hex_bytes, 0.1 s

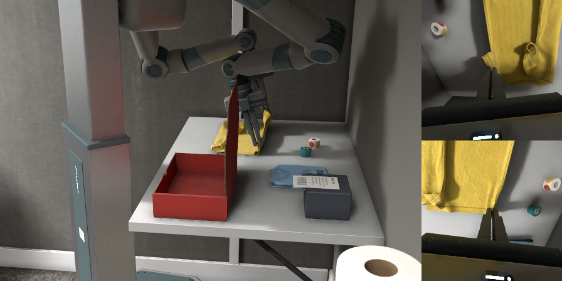R 151 590 1672, 29 96 -4, 95 -29 -12, 4. L 196 540 1898, 28 96 2, -94 27 18, 4. Base. Camera 634, 0 33 94, 100 0 0

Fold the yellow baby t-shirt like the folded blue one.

7F87DA7EC7AE813806F3C7F787D7E883380B752F53800800800
